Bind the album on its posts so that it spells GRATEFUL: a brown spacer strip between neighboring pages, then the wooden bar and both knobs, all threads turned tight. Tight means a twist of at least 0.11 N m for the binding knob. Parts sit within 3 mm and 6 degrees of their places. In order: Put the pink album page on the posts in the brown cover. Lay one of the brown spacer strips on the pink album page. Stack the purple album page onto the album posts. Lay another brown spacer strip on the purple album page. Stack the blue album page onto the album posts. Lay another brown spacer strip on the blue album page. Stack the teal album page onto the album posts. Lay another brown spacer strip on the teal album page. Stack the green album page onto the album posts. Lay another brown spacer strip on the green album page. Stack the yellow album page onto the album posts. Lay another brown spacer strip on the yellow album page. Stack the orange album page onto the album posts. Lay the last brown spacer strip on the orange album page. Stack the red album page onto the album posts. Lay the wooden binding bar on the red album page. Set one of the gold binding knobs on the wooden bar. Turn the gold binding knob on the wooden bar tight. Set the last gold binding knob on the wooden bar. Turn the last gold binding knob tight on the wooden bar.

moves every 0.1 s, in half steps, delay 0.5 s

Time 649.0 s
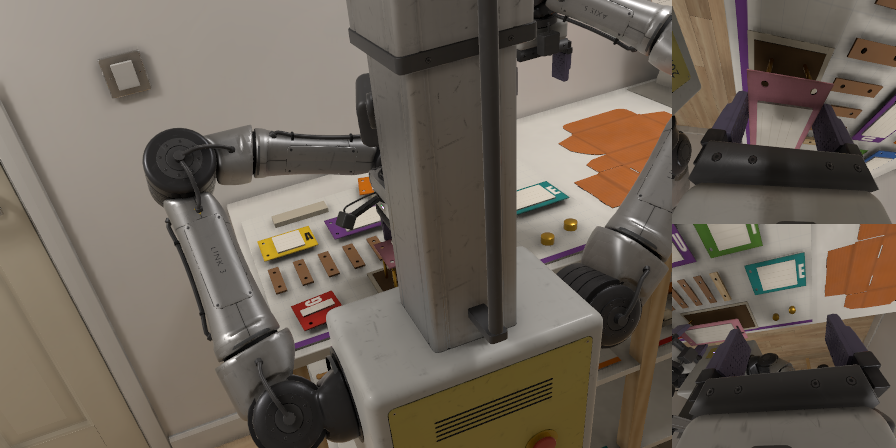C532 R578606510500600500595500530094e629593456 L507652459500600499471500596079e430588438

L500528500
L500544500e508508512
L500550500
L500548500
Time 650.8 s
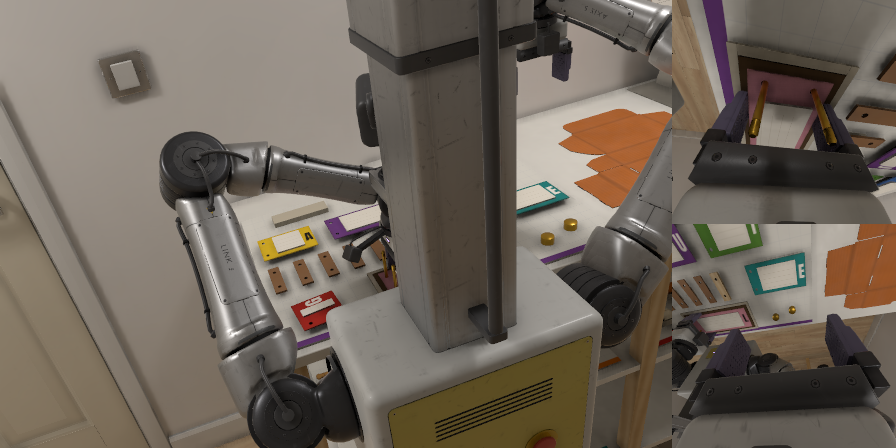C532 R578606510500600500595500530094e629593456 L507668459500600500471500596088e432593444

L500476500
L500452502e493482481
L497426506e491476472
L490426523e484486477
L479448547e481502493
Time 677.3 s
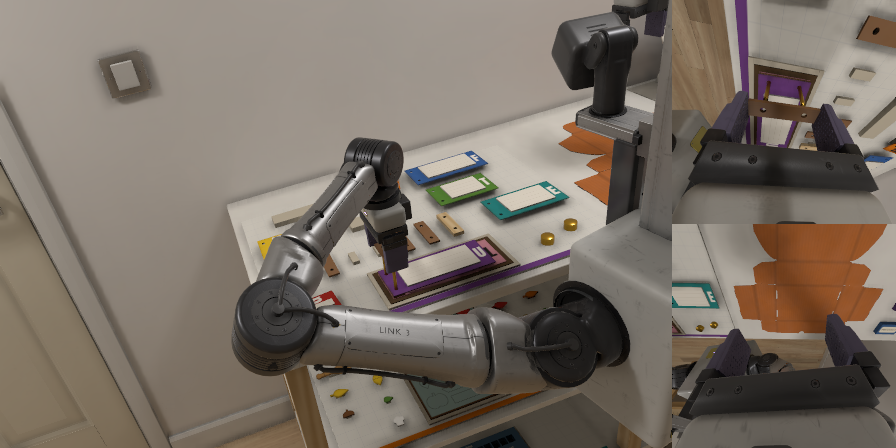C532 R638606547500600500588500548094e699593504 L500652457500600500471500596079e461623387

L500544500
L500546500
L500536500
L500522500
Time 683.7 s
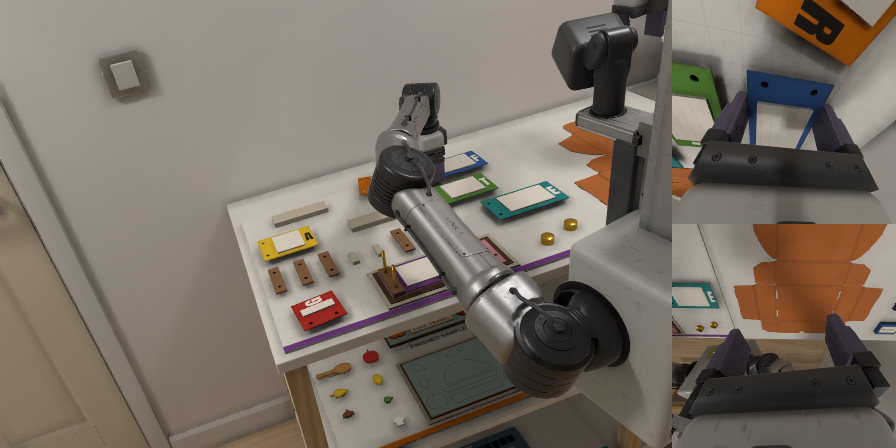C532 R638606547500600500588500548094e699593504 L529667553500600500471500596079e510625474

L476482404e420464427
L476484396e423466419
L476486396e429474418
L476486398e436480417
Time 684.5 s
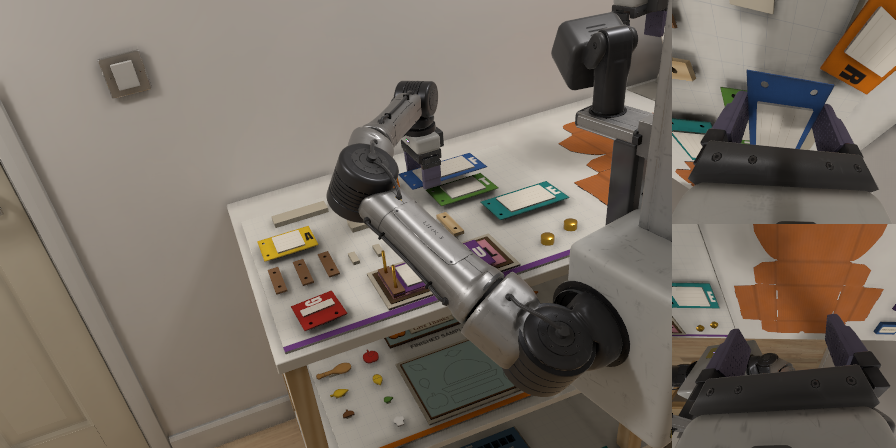C532 R638606547500600500588500548094e699593504 L523658529500600501471499596079e488613452

L476484398e459502411
L476486398e464506408
L474486398e466510407
L474488396e468518405
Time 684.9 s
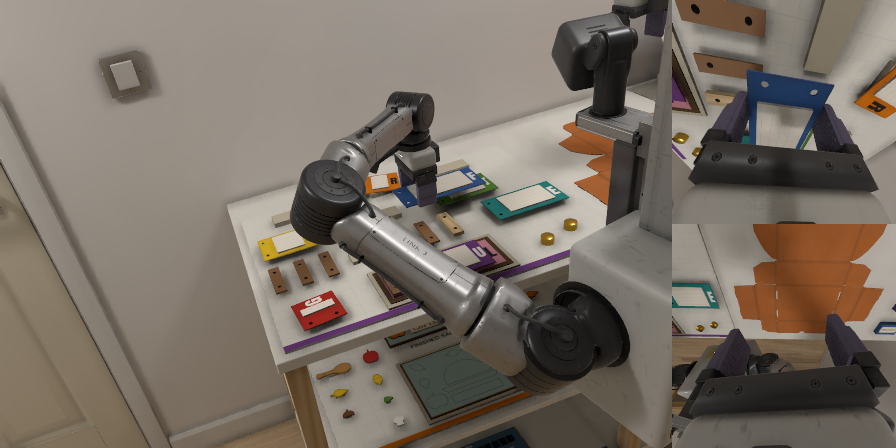C532 R638606547500600500588500548094e699593504 L518655506500600501471499596079e476610433

L475494400e474524408
L478498417e480524421
L485500436
L491500460
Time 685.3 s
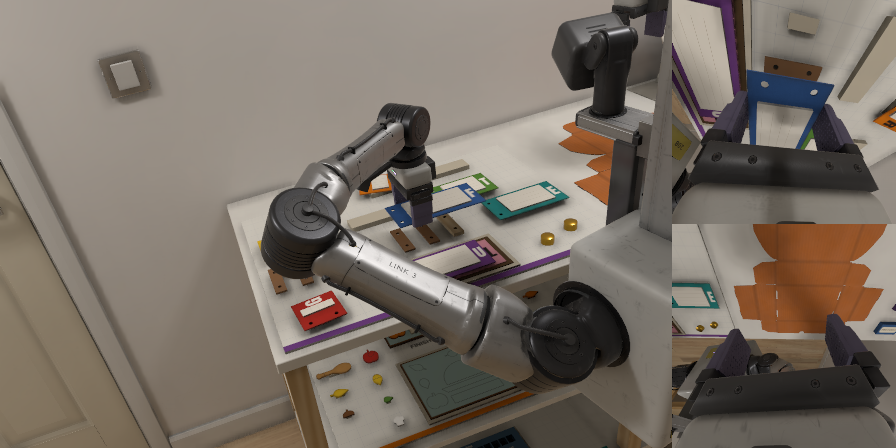C532 R638606547500600500588500548094e699593504 L513651484500600501471499596079e468611412

L494502479
L496504489
L499506496
L500504500
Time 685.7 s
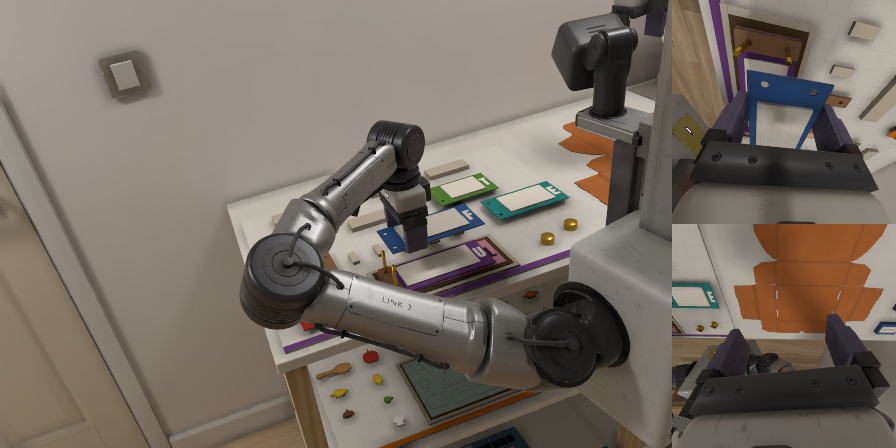C532 R638606547500600500587500548094e699593504 L509650464500600501471499596079e464616395

L500504502
hold
L500502500
hold
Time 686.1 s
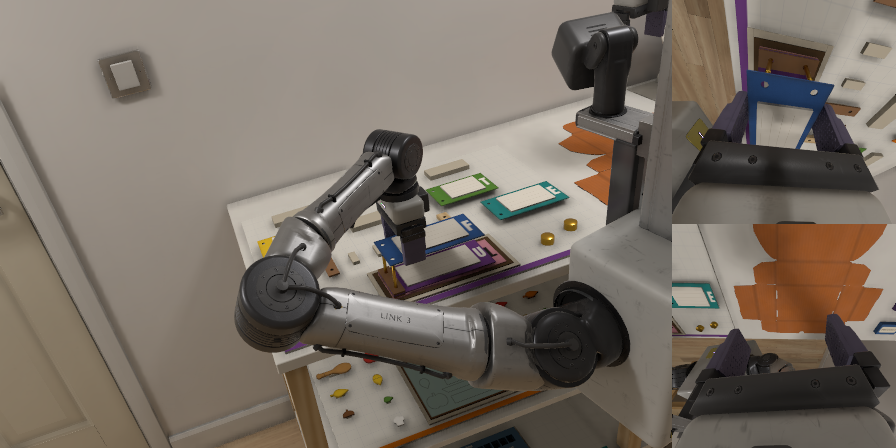C532 R638606547500600500588500548094e699593504 L508651459500600500471500596079e463618392

hold
hold
L500506500
L500512500
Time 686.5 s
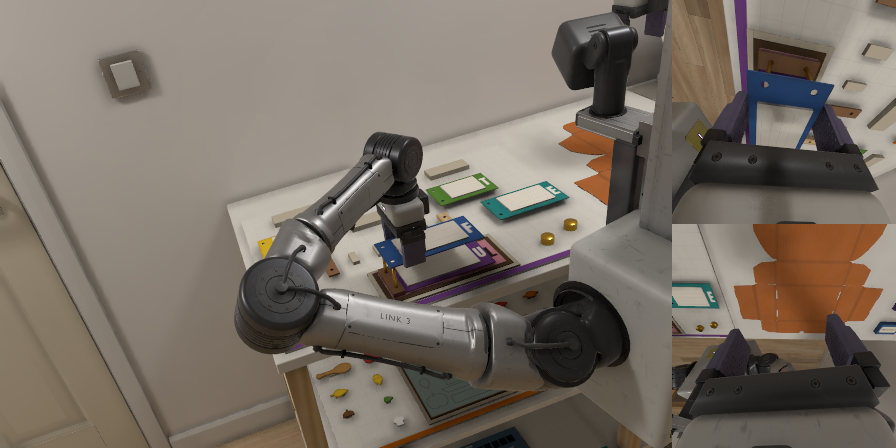C532 R638606547500600500588500548094e699593504 L508652459500600500471500596079e463619392

L500512500
L500512502
L500520502
L500530500
L500540498
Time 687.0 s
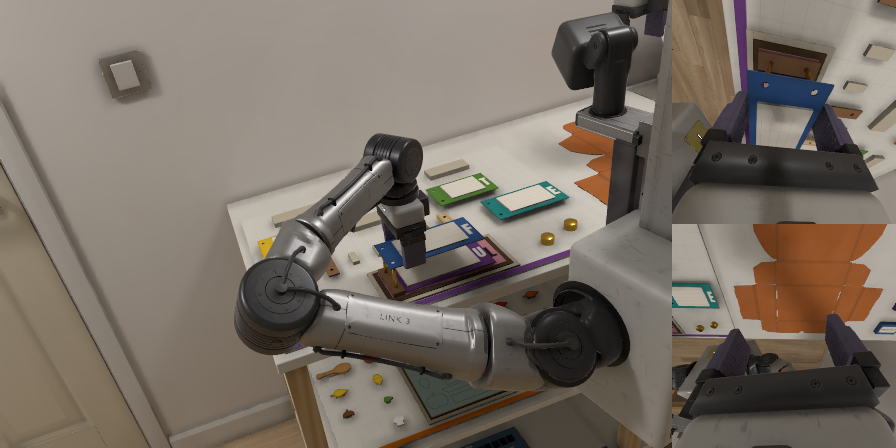C532 R638606547500600500588500548094e699593504 L508653459500600500471500596079e462619392

L500550498
L500538500
L500520500e500502500
L500510500
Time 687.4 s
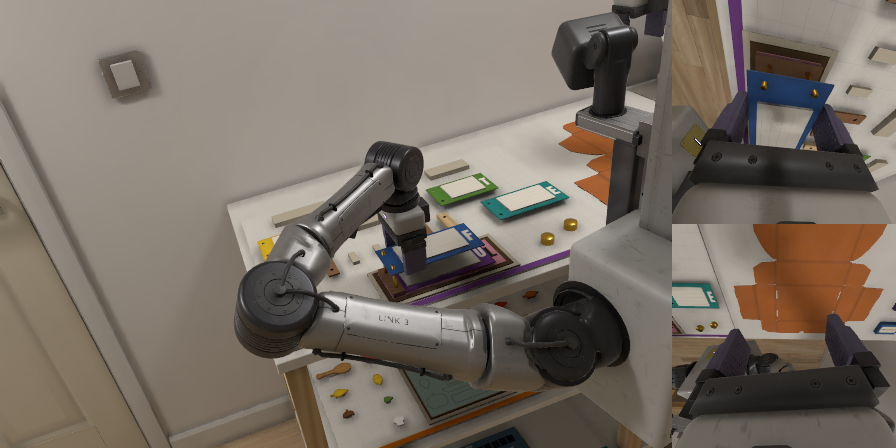C532 R638606547500600500588500548094e699593504 L507657459500600500470500595079e462621392

hold
hold
hold
L500502500500500502515
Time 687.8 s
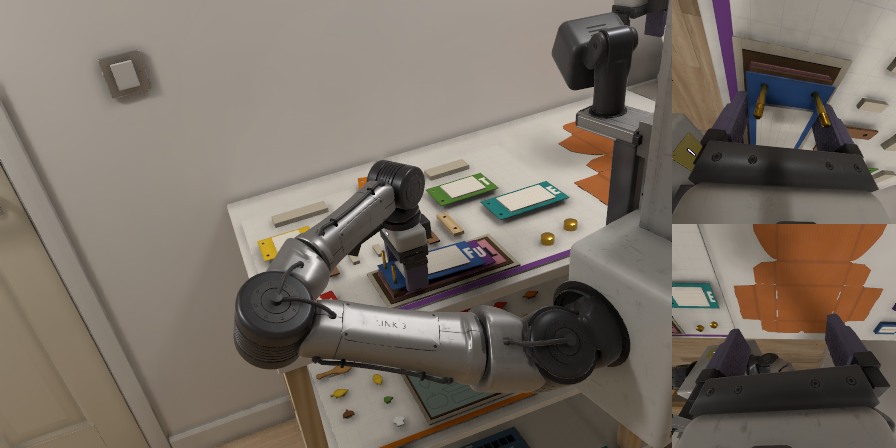C532 R638606547500600500588500548094e699593504 L508665459501600501471500596079e461624392

hold
hold
hold
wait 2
L500490500
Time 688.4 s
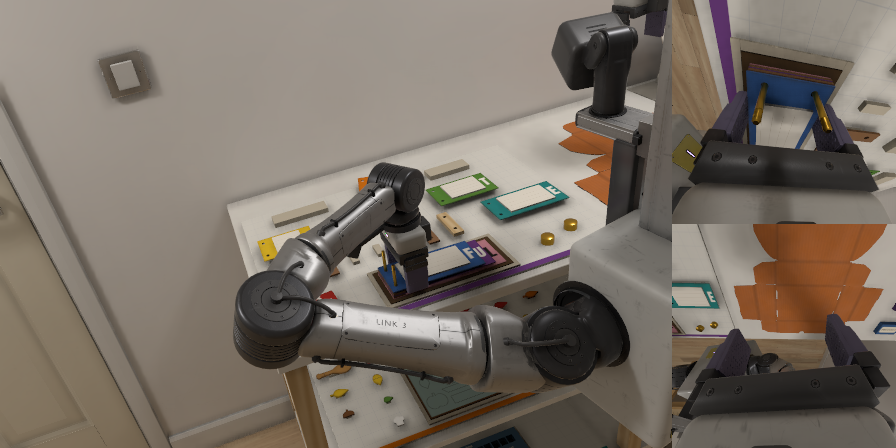C532 R638606547500600500588500548094e699593504 L507666459501600500471500596081e461624392

L500476500
L499456504
L501434508
L500436520
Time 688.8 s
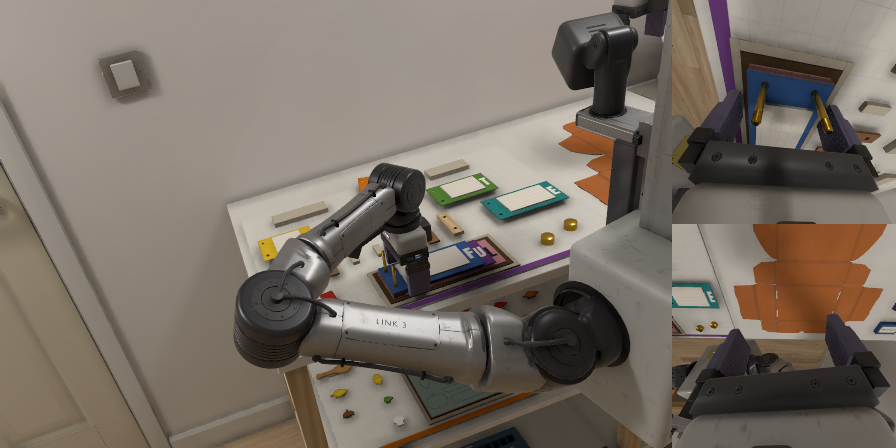C532 R638606547500600500588500548094e699593504 L508666459500600500471500596094e461624392

L500460543e516466535
L502490567
L503514588
L502530592
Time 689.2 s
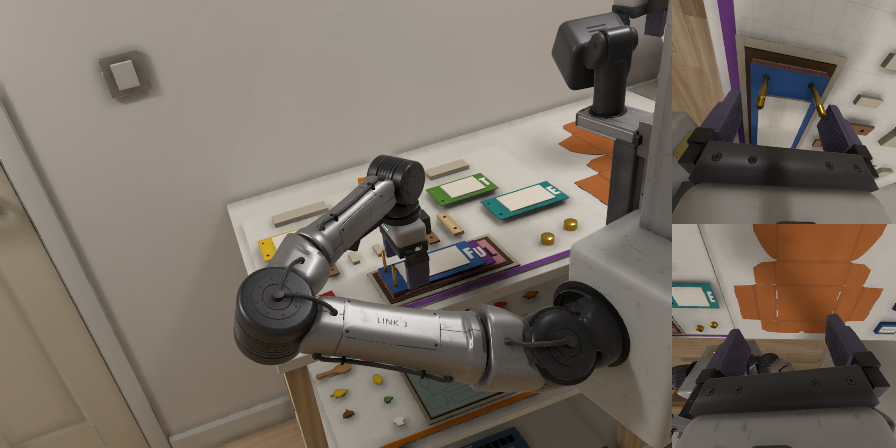C532 R638606547500600500588500548094e699593504 L508659460500600500471500596094e462620393

L503534584e516498572
L501530563e513498553
L501520541
L500514522
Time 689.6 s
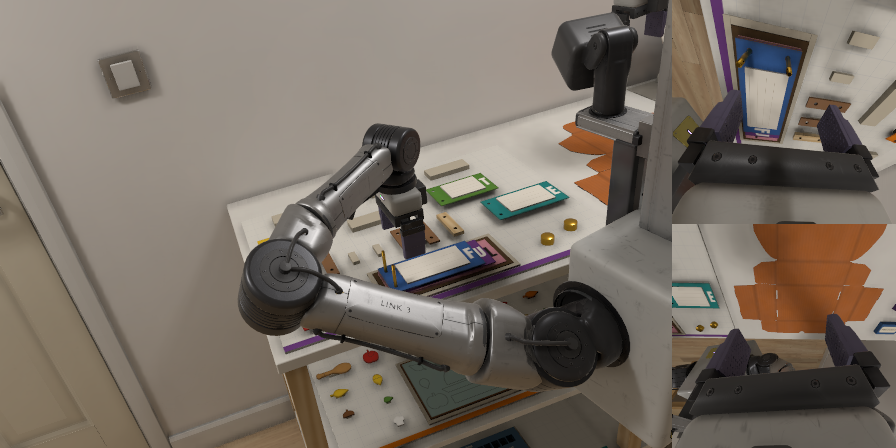C532 R638606547500600500588500548094e699593504 L508652471500600500471500596094e465615405

L499512508
L500510502
L500506500
hold
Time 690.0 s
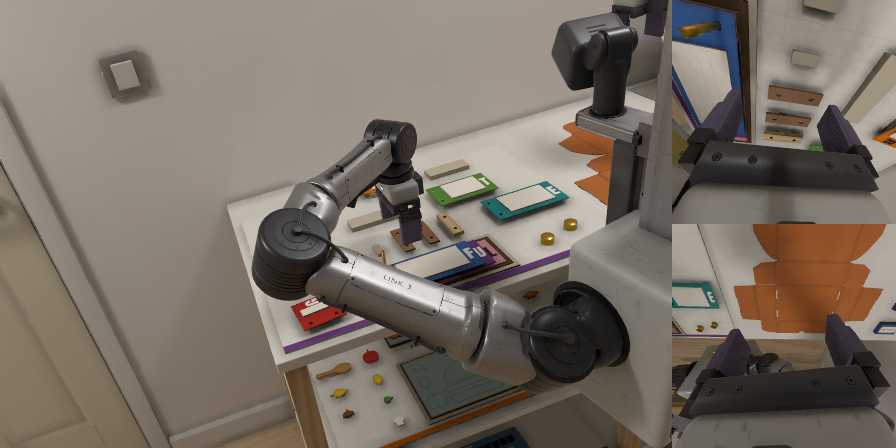C532 R638606547500600500587500548094e699593504 L508658487500600500471500596094e467615417

hold
L500516500
L500532500
L500534500
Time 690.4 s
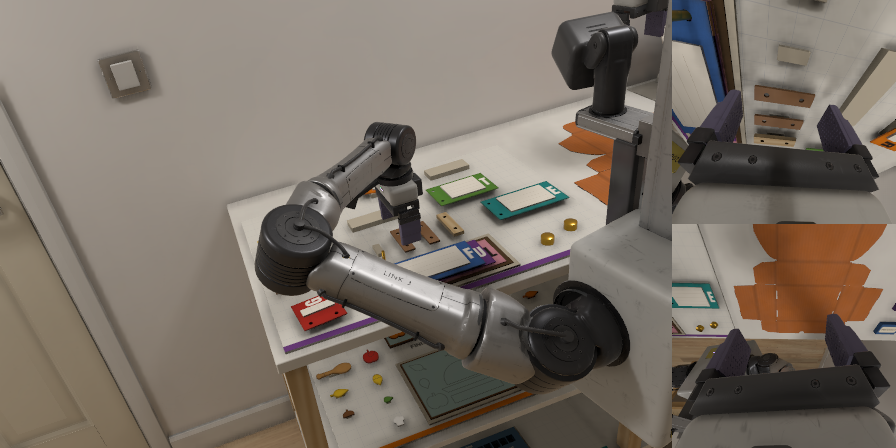C532 R638606547500600500588500548094e699593504 L508660489500600500471500596094e467616418

L502526500
L500514500
L500504500
hold
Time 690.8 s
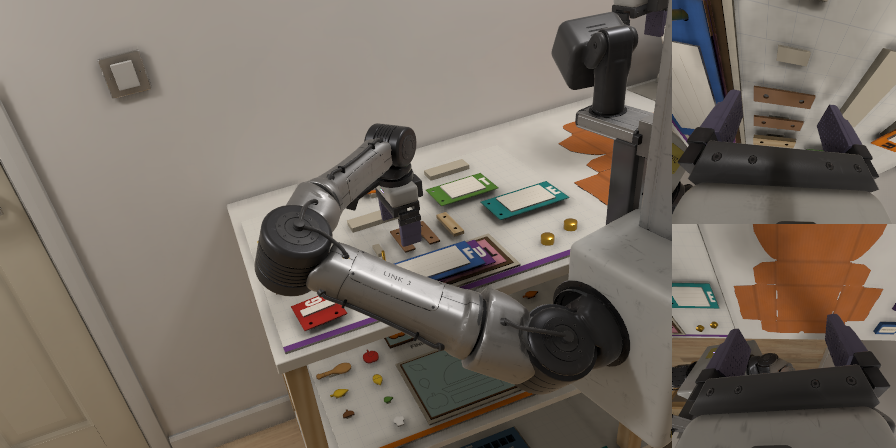C532 R638606547500600500588500548094e699593504 L508663489500600500471500596094e467617419

L500500500500500500479
hold
hold
hold
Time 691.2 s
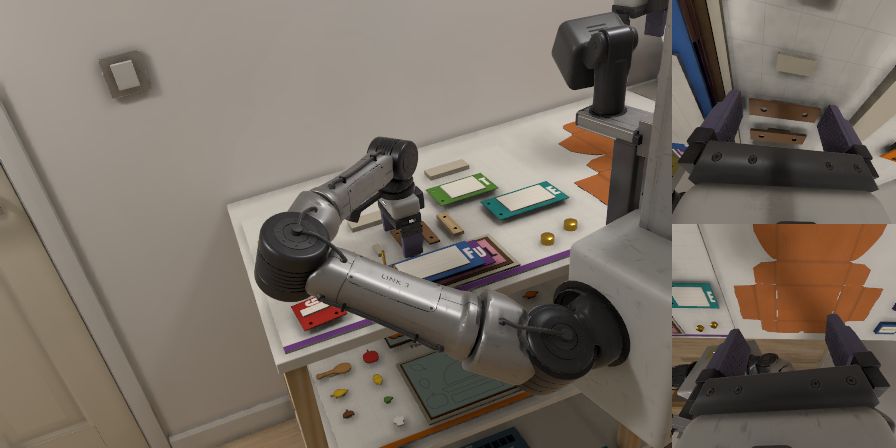C532 R638606547500600500588500548094e699593504 L508667489500600500471500596094e466619419

hold
hold
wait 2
L500498500
L500486500500500500490
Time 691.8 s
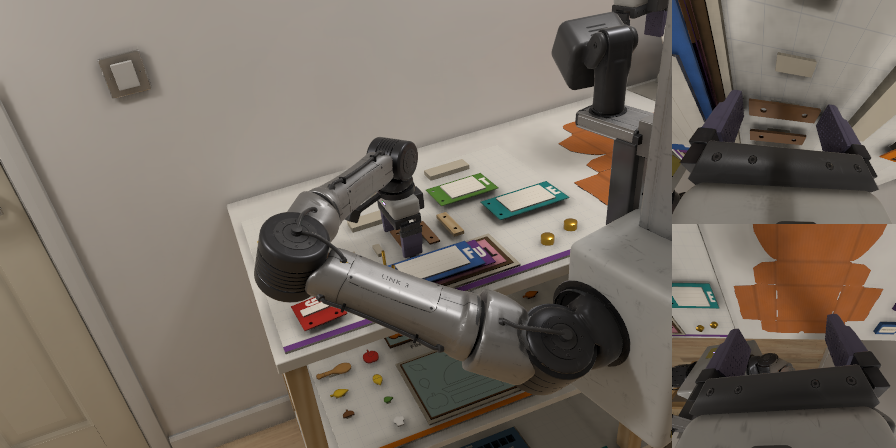C532 R638606547500600500588500548094e699593504 L508667489500600500471500596082e466619419

L499470496
L495452481e504478476
L489438461e500476457
L483438438e491486437
L480450419e485500422
